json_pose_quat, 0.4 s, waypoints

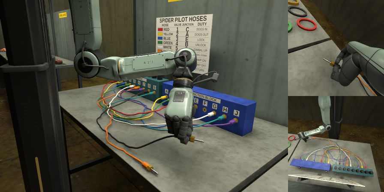R 353 -253 81, 14 -1 -99, -65 -76 -9, 3, tips 22 41 129, 24 70 131, 8 54 76, -13 52 68. Base. Camera 69 -822 415, 24 93 -29, 97 -25 0
{"arm": {"position": [0.353, -0.253, 0.081], "rotation": [0.021, -0.935, 0.348, -0.065], "gripper": 0.003, "thumb": [0.022, 0.041, 0.129], "index": [0.024, 0.070, 0.131], "middle": [0.008, 0.054, 0.076], "ring": [-0.013, 0.052, 0.068]}, "base": [0.000, 0.000, 0.000]}

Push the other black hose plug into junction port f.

{"arm": {"position": [0.406, -0.147, 0.086], "rotation": [0.057, -0.987, 0.138, -0.057], "gripper": 0.000, "thumb": [0.024, 0.051, 0.124], "index": [0.026, 0.060, 0.126], "ring": [-0.013, 0.051, 0.068]}}
